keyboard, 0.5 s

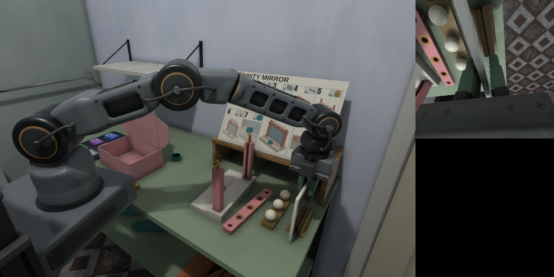R 262 391 521, 0 100 0, 79 0 -61, 16. Base. Camera 523, -1 42 91, 100 1 0

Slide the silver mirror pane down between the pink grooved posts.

> r11 x16
